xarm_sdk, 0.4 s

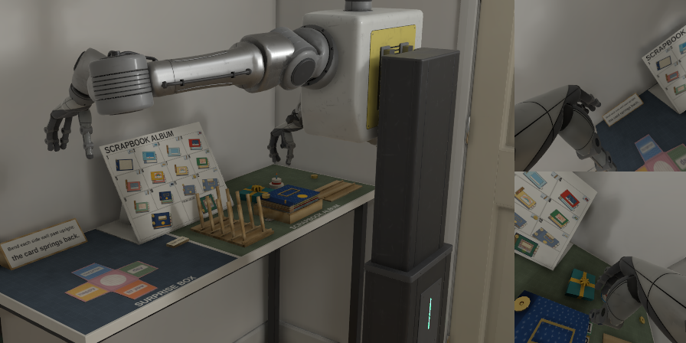R 517 -352 153, 0 0 -100, 99 -17 0, 37, tips 14 24 134, 25 77 135, 7 78 135, -11 43 71. L 574 420 338, 0 0 -100, -100 0 0, 104, tips 9 10 133, 25 -112 135, 6 -113 135, -11 -113 131. Base. Camera -759 1417 766, 59 -76 -29, -79 -62 0
right.set_servo_cartesian([517.5, -351.9, 153.2, -179.9, 0.0, 80.2])
right.set_gripper_position(305)
right.move_thumb(14.2, 24.0, 134.4)
right.move_index(25.4, 77.3, 135.1)
right.move_middle(6.7, 77.6, 135.4)
right.move_ring(-10.7, 43.5, 70.8)
left.set_servo_cartesian([574.3, 420.0, 338.4, -179.9, 0.1, -90.2])
left.set_gripper_position(850)
left.move_thumb(8.8, 9.9, 133.1)
left.move_index(24.9, -112.5, 134.8)
left.move_middle(6.5, -112.6, 135.3)
left.move_ring(-11.4, -113.1, 131.3)
base.move(0.0, 0.0, 0.0)

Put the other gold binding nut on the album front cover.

right.set_servo_cartesian([545.8, -479.7, 154.2, -179.9, 0.1, 72.0])
right.set_gripper_position(308)
right.move_thumb(14.1, 24.3, 134.4)
right.move_index(25.3, 77.2, 135.3)
right.move_middle(6.6, 77.0, 135.5)
right.move_ring(-10.7, 43.5, 71.2)
left.set_servo_cartesian([574.0, 419.4, 338.6, -179.8, 0.1, -90.2])
base.move(-0.1, 0.0, 0.0)
